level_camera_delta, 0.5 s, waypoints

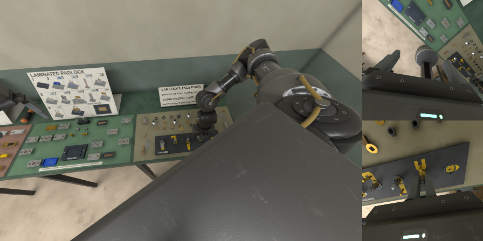R 114 698 327, 0 100 0, 99 0 11, 14. L -477 339 203, 0 100 0, 81 0 58, 110. Head -36 58. Camera 745, 0 85 53, 100 0 0

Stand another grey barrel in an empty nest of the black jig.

R500505500500500500486 L500500500500500500500 E500500
